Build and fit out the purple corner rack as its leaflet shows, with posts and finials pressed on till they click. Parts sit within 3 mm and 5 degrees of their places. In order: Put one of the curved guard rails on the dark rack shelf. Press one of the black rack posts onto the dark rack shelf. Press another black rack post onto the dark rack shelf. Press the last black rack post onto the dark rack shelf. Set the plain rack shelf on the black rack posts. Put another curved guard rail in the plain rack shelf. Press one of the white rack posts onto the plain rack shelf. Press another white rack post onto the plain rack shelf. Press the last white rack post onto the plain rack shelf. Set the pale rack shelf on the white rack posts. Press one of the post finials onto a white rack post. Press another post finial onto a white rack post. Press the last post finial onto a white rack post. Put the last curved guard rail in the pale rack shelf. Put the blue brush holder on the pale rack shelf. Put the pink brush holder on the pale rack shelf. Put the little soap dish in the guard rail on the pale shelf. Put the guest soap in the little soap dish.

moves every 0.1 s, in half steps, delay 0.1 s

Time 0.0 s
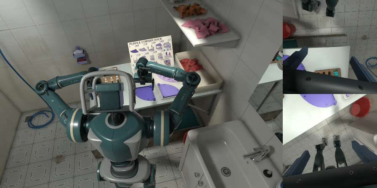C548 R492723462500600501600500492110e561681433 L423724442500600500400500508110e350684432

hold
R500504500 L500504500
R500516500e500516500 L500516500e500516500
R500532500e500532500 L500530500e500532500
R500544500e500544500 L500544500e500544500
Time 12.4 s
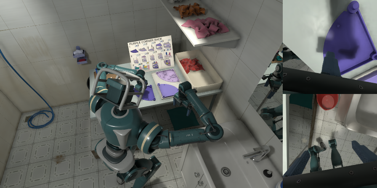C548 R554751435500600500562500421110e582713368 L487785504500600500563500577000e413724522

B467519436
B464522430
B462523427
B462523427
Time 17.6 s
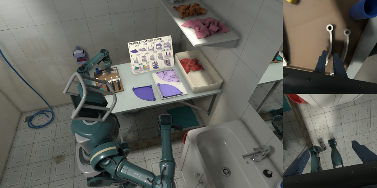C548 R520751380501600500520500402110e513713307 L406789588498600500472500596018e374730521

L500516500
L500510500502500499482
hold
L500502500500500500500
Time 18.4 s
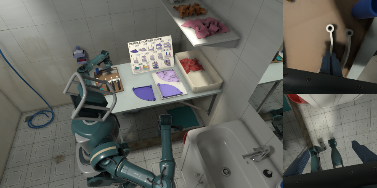C548 R520751380501600500520500402110e513713307 L406791588499600500472499596003e374730521

L515438484500524500500
L527434473500540500500e494504495
L535436464500552500500e494508495
L541436458500560500500
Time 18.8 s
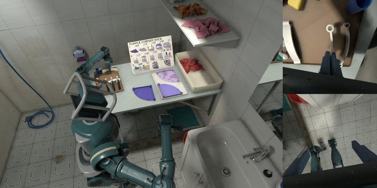C548 R520751380501600500520500402110e513714307 L411776583499600501499499600003e371731520

L542436456500562500500
L542436456500564500500
L542438456500564500500
L544440455500564500500
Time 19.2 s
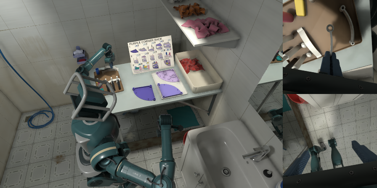C548 R520751380501600500520500402110e513714307 L419764575499600502539499592003e371730520

L546454454500566500500
L547474453500568500500
L547490453498570501500
L549496452497570500500
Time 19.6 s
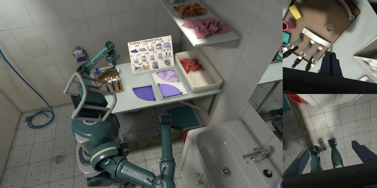C548 R520751380501600500520500402110e513714307 L430756564500600502582500557003e374729521

L549500452499570498500
L549500452500570497500
L549500449500572500500
L549500449500572500500
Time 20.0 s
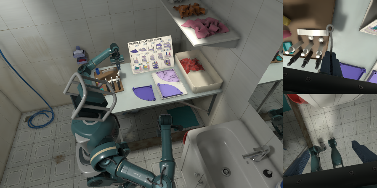C548 R520751380501600500520500402110e513714307 L439756554501600501599499515003e376728522

L549500452500572500500
L547498453500570500500
L549500452499570498500
L550500450500572497500
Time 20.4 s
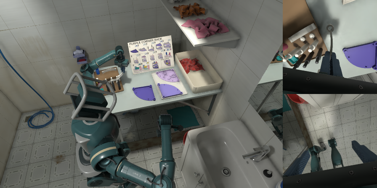C548 R520751380501600500520500402110e513714307 L451756543500600500590500457003e382727524

L548502450502572499500
L546506451500570500500e531488505
L547520453500568500500e531488505
L547536453500568500500e529494506
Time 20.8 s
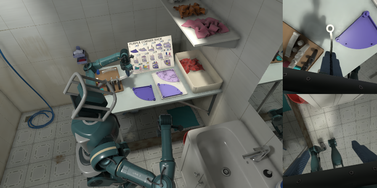C548 R520751380501600500520500402110e513713307 L461758532500600500556500417003e389725525

L546546454500566500500e531498505
L546548454500566500500
L545548457500566497500
L544552455499566498500
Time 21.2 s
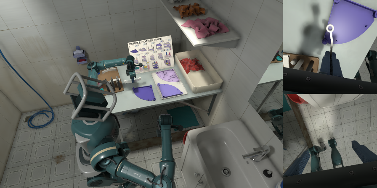C548 R520751380501600500520500402110e513714307 L471768522500600500510500400003e396725526

L544550455500566500500
L546550454502566499500
L542546459502560499500
L537544463500556500500
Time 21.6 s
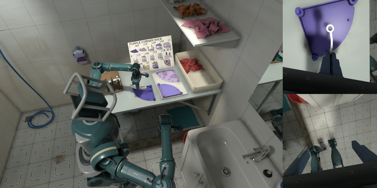C548 R520751380501600500520500402110e513714307 L480779512500600500462500407003e406726527

L529536471500544500500
L520528480499532498500e523500498
L510516490499516498500
L505506496
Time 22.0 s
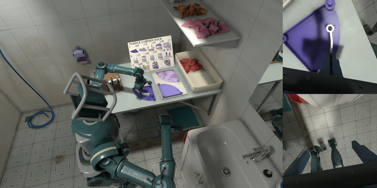C548 R520751380501600500520500402110e513714307 L484785508500600500441500419003e411727527

L502502499
hold
hold
L496502495503500500500
L496504491
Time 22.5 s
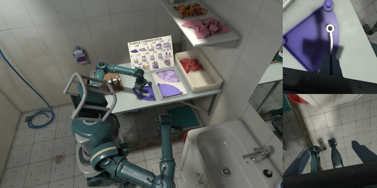C548 R520751380501600500520500402110e513714307 L485785508500600500441500420003e412727527

L494510489
L496516491501500502500
L496516495
L499512498
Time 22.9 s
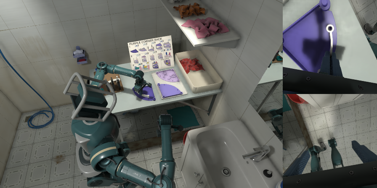C548 R520751380501600500520500402110e513714307 L484787506500600501441501420003e412727527

L500510500
L500510500
L500514500
L501516502
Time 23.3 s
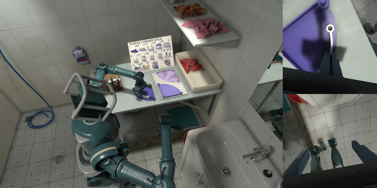C548 R520751380501600500520500402110e513714307 L484790505499600501441501420003e412728527

L501514502
L500508500
hold
hold
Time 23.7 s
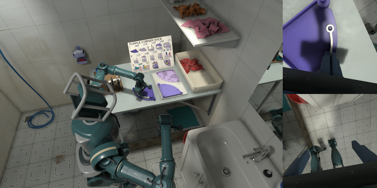C548 R520751380501600500520500402110e513714307 L484792506499600502441501420003e413728527

L500502500500500500511
L498498501
L496476501
L487452502499500498500
